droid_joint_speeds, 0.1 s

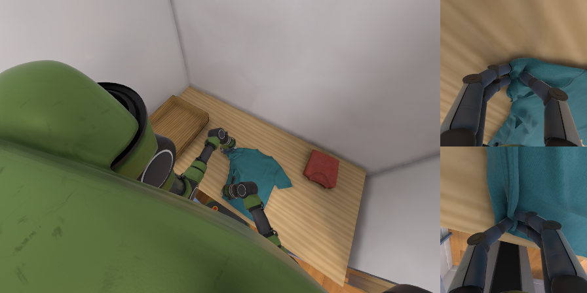R joints -51 -13 97 38 -68 108, 233 70 21, 0 0 -100, 40 -92 0, 2, tips 0 -9 146, 12 10 147, -12 11 147. L joints 10 -3 87 38 -67 108, 474 227 18, 1 0 -100, 61 -79 1, 14, tips 0 19 146, 12 -13 147, -12 -12 147. Torso joints 749. Base. Camera 84 34 935, 38 25 -89, 55 -84 0

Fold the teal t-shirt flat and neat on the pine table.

[0.00, 0.00, 0.00, 0.00, 0.00, 0.00, 1.00, 0.000, 0.017, 0.001, 0.000, -0.016, 0.002, 0.000, -0.009, 0.001, -0.02, -0.01, 0.01, -0.01, 0.01, 0.02, 0.96, 0.000, -0.011, 0.001, 0.000, 0.014, 0.000, 0.000, 0.017, 0.000, 0.000, 0.000, 0.000, 0.00]
